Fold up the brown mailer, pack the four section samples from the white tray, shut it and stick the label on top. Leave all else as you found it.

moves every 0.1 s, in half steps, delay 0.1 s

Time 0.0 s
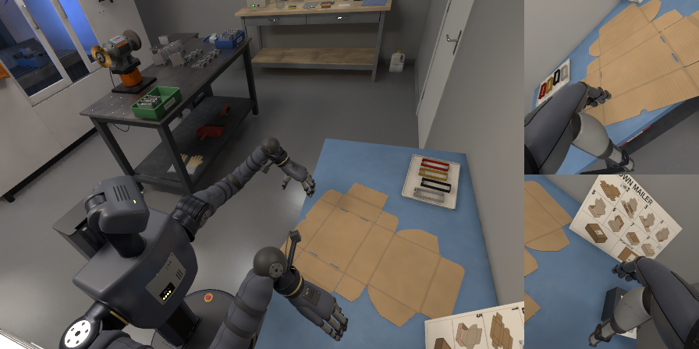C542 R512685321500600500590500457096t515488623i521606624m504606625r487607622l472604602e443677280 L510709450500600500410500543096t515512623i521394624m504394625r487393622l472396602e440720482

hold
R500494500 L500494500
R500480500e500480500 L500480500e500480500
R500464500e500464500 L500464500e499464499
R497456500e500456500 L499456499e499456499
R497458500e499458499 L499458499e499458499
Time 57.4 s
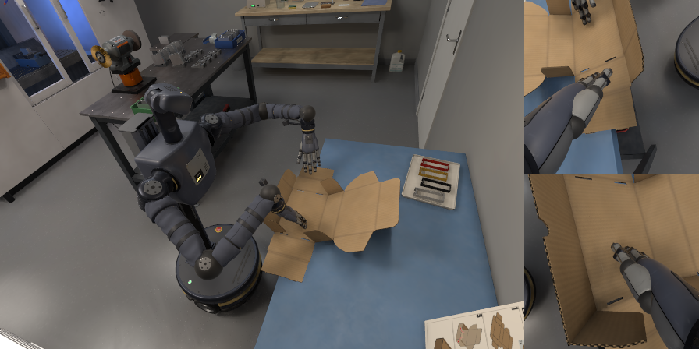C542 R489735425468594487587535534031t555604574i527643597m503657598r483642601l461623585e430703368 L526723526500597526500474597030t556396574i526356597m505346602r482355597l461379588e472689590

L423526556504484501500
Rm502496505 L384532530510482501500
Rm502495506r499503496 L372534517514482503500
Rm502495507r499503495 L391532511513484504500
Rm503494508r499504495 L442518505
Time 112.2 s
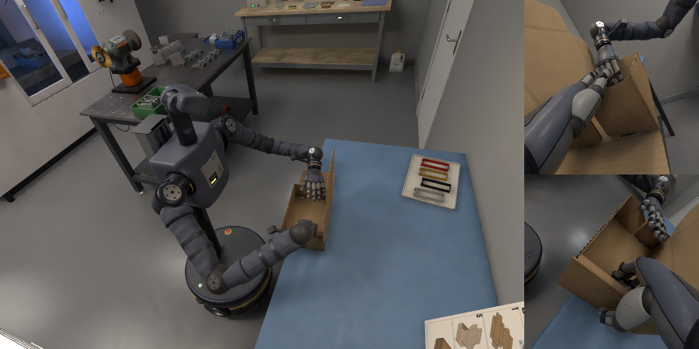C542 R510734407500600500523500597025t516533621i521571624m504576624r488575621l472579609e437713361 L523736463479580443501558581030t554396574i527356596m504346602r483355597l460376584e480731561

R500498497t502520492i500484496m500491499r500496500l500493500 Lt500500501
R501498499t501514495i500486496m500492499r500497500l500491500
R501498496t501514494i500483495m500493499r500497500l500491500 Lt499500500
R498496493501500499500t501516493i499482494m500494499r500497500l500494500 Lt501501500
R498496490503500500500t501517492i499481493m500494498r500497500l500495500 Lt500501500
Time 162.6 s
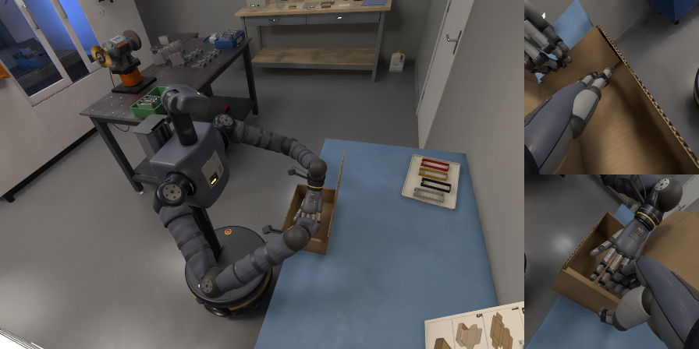C542 R510718399504599510534489594032t515524624i521570626m504570626r488570622l472573609e435709356 L519738435503600508534491594030t557396574i526356597m504346602r482355597l460378585e507710524

L491502477
L494500480
L494500483t498499500
L496500487t500499500
R499502501 Lt501500500m500498498
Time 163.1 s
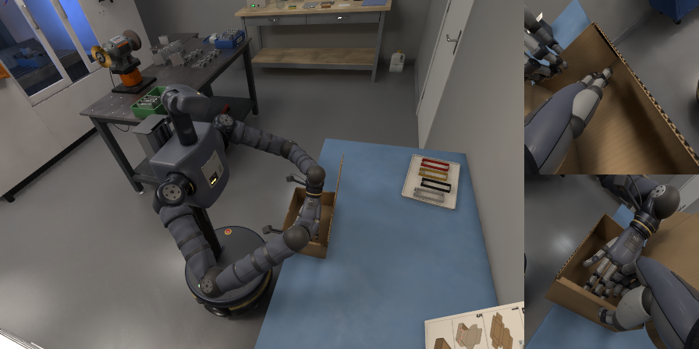C542 R510718399504599510534489594032t515523625i521570626m504570626r488570622l472573609e435708356 L517738429503600508534491594029t556396574i526356597m504348603r482355597l460378585e506710520

R499504499 L499502499t500500501
R497510497 Lt501501500
R496514496t500502500 L500502500m500498498
R497514494t500501500 L500502500t499500500
R497510494 L500502500t499499500
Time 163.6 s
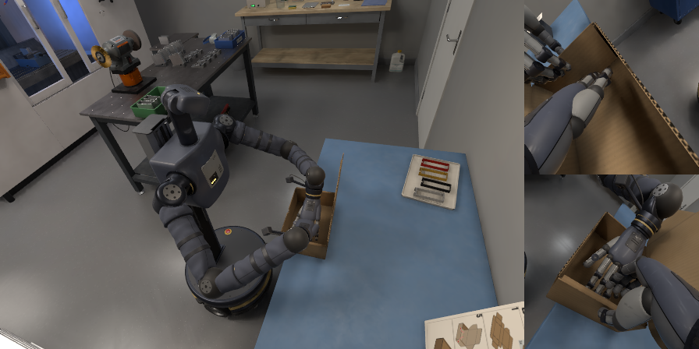C542 R510721398504599510534489594032t515524625i521570626m504570626r488570622l472573609e434710356 L517739429503600508534491594031t557397574i526356597m504346602r482355597l460378585e506710519

R497506497 L500502500m500498498
hold
Lm500498497
Lt501500500m500499499
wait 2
R501498499508498497500 L499500499t497499500
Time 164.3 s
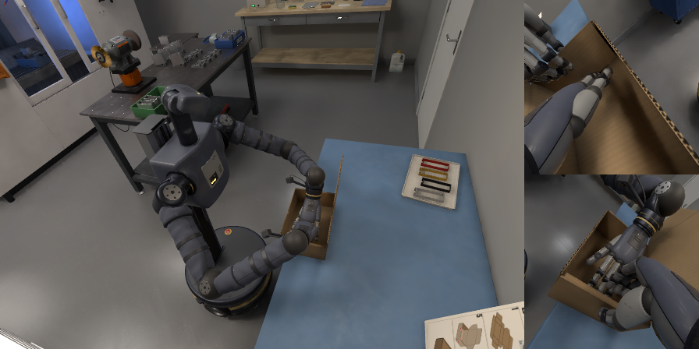C542 R509722398504599510534489594032t515524625i521570626m504570626r488570622l472573609e433710356 L517739429503600508534491594031t557396574i526356597m504345600r482355597l460378585e506711519

R501496496517496494500 L499498496t496499500m500501500
R501496493524496493500 L497498492500498500500t497499500
R503494491528498491500 L497498492t501500500m500500498
R503496491530498490500t499501499 L497500494m500501500
R500494492532498490500 L497500494m500500499
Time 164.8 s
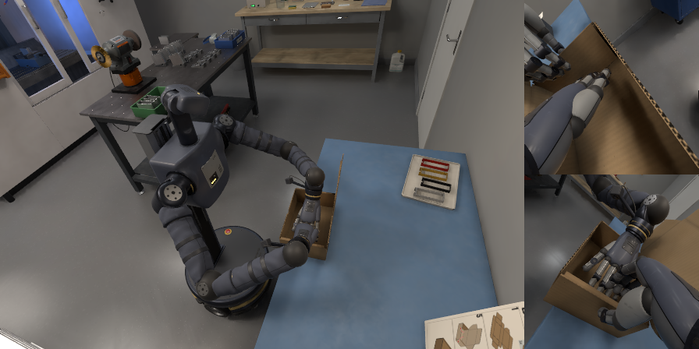C542 R510720397510595530530469590032t515523625i521570626m504570626r488570622l472573609e430715357 L517739427503600508533491594029t555396574i526356597m504347601r482355597l460378585e506710518

R498492493539498488500 L497500494500498500500t501501500m501498498
R497494489546500484500 L497498494
R496494487552500484500 L497498494t500500501
R496496487555500484500t500502500 L499498496m501499499
R497496489548500485500
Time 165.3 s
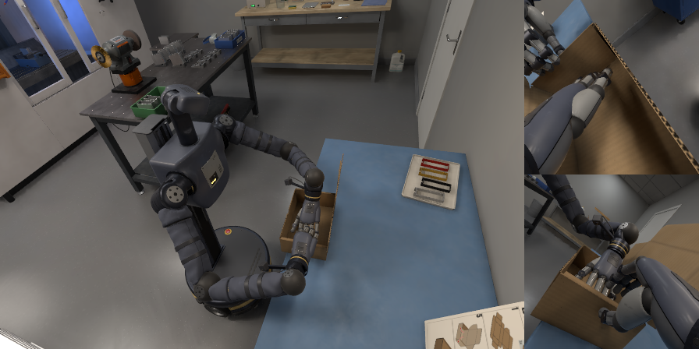C542 R510717395521572566522431569033t514523624i521570625m504570626r488570622l472573609e425726363 L516739426503600508532491594031t556397574i526356597m504346600r482355597l460378585e506710517

R497498492538500487500
R499500499521498493500 Lm500499500
R499500501507498498500t501502500
Rt501502500 Lm500500501
Lm500502502
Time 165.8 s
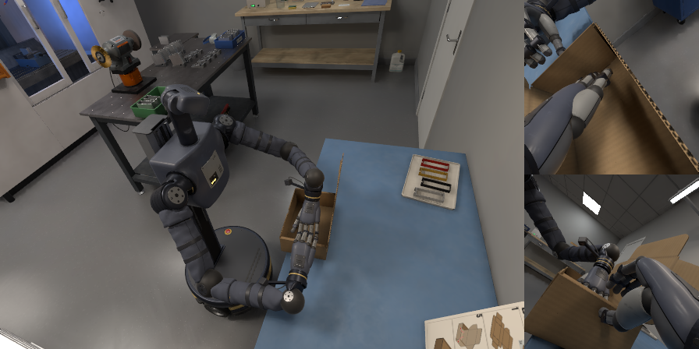C542 R509716394526553581516415550032t515523624i521570625m504570626r488570622l472573609e425730367 L516739426503600508532491594031t556396575i526356597m505346601r482355597l460378585e506710517

Lm499501501
R501500501 Lm499501501
Rt500502500
R500502500t500501500i500495500m500494500r500494500l500495500 Lm499499499
R499502499t500501500
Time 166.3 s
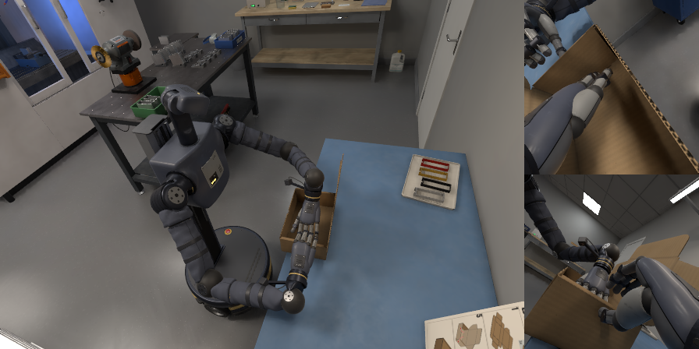C542 R510716394526553581516415551032t515523624i521570626m504570626r488570622l472573609e425729367 L516739426503600508532492594029t556396575i526356597m504348604r482355597l460378585e506710517

R500504497t500499500i500494500m500494500r500494500l500495500
R500506494500498500500t500499500i500494500m500495500r500495500l500495500
R500506494t500505499i500498499m501498499r500495500l500493500 L499500499m500498498
Rt501510499i500497499m501498499r500498500l500496500 L499500496
R499502499i500498499m500498499r500496500l500495500 L497500494500498500500m501498498
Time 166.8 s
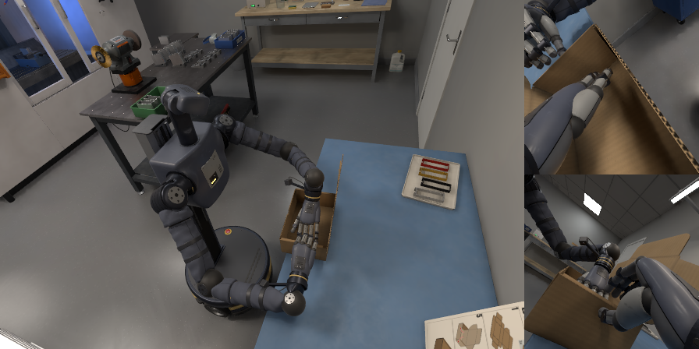C542 R509718393525553581515415551023t515524624i521562625m504562626r488562622l472565609e426729366 L516739426503600508532491594030t556396575i526356597m504347603r482355597l460378585e506710517

Rt500507499 L497498492m501500499
R500502500t500505499i500498500m500498500r500496500l500496500 L496500490500498500500
R500504500t500504499i500498500m500498500r500497499l500497500 L496500493
R500508500t500504499i500498500 L497500497m500498498
R500512500t500504499i500498500m500498500r500498500l500498500 L499500499m500499498
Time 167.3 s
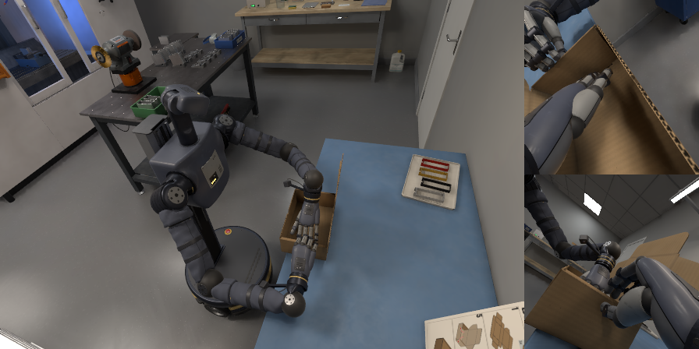C542 R509719393525553581515415551012t515532623i521559625m504559625r488557622l472558609e426729367 L515739424503600508530492595029t556396575i526356597m505348603r482355597l460378585e506710515

R499512501r500499500 Lm500498498
R500514503i500497499m500497499 Lm500497497
R501514501i500496499r500497499l500499500 Lm500499498
Lm500497496
R500512503m500495498
